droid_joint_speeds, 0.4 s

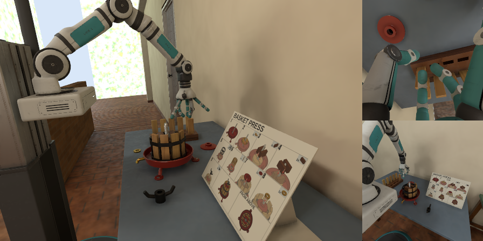R joints -20 47 89 -1 44 -87, 618 207 187, 0 -1 -100, -31 95 -1, 28, tips 0 -22 146, 112 -36 130, 13 18 146, -13 18 146, -113 -36 129. Torso joints 785. Base. Camera 355 -943 470, 19 95 -26, 97 -21 -7

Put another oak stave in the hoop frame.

[-0.27, 0.50, -0.82, 0.01, 0.33, 0.92, 0.82, 0.000, 0.000, 0.000, 0.000, 0.000, 0.000, 0.000, 0.000, 0.000, 0.000, 0.000, 0.000, 0.000, 0.000, 0.000, 0.000, 0.000, 0.000, 0.000]
